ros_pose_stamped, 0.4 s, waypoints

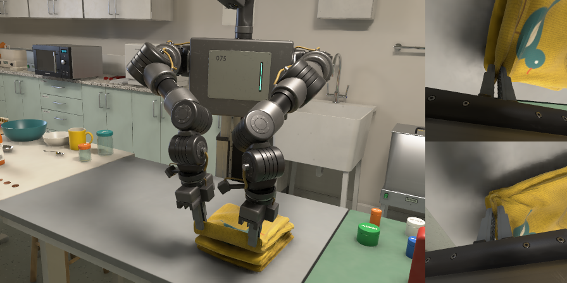R 590 -19 843, -12 16 -98, -94 30 16, 7. L 636 122 843, -18 -5 -98, -94 30 15, 7. Base. Camera 1486 173 1318, -95 -18 -27, -20 98 3
right_pose: {position: {x: 0.5899, y: -0.0191, z: 0.8433}, orientation: {x: 0.584, y: -0.806, z: -0.097, w: 0.001}}
right_gripper: {position: 0.0067}
left_pose: {position: {x: 0.6362, y: 0.1219, z: 0.8429}, orientation: {x: 0.591, y: -0.801, z: -0.032, w: 0.086}}
left_gripper: {position: 0.0073}
base: {forward: 0.0000, left: 0.0000, turn_left: 0.000}

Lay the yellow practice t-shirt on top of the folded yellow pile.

right_pose: {position: {x: 0.5917, y: -0.0196, z: 0.8414}, orientation: {x: 0.584, y: -0.806, z: -0.096, w: 0.000}}
right_gripper: {position: 0.0060}
left_pose: {position: {x: 0.6371, y: 0.1207, z: 0.8415}, orientation: {x: 0.592, y: -0.801, z: -0.031, w: 0.085}}
left_gripper: {position: 0.0074}
